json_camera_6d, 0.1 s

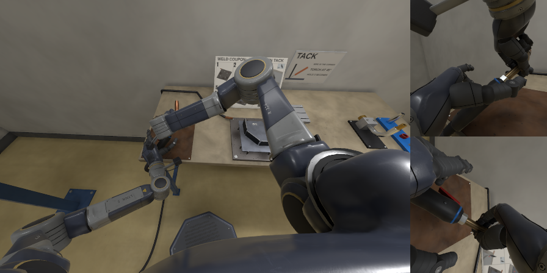R -134 -53 683, 42 18 89, -66 -62 43, 0, tips 17 49 120, 23 55 125, 6 46 121, -10 43 56, -22 42 51. L -216 38 674, 4 -27 96, 66 73 18, 71, tips 102 -18 85, 24 -130 110, 4 -78 125, -12 -78 122, -27 -80 109. Base. Camera 649, 0 -58 -81
{"right": {"position": [-0.134, -0.053, 0.683], "rotation": [-0.627, 0.767, 0.138, -0.658, -0.616, 0.434], "gripper": 0.000, "thumb": [0.017, 0.049, 0.120], "index": [0.023, 0.055, 0.125], "middle": [0.006, 0.046, 0.121], "ring": [-0.010, 0.043, 0.056], "little": [-0.022, 0.042, 0.051]}, "left": {"position": [-0.216, 0.038, 0.674], "rotation": [0.751, -0.628, -0.203, 0.659, 0.730, 0.179], "gripper": 0.071, "thumb": [0.102, -0.018, 0.085], "index": [0.024, -0.130, 0.110], "middle": [0.004, -0.078, 0.125], "ring": [-0.012, -0.078, 0.122], "little": [-0.027, -0.080, 0.109]}, "base": [0.000, 0.000, 0.000]}

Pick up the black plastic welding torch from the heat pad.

{"right": {"position": [-0.134, -0.054, 0.682], "rotation": [-0.628, 0.766, 0.136, -0.657, -0.616, 0.434], "gripper": 0.000, "thumb": [0.020, 0.071, 0.108], "index": [0.020, 0.037, 0.117], "middle": [0.005, 0.038, 0.116], "ring": [-0.011, 0.043, 0.056], "little": [-0.022, 0.042, 0.051]}, "left": {"position": [-0.217, 0.039, 0.683], "rotation": [0.746, -0.629, -0.217, 0.663, 0.731, 0.161], "gripper": 0.071, "thumb": [0.102, -0.018, 0.085], "index": [0.024, -0.130, 0.110], "middle": [0.004, -0.077, 0.125], "ring": [-0.012, -0.078, 0.122], "little": [-0.027, -0.080, 0.109]}, "base": [0.000, 0.000, 0.000]}
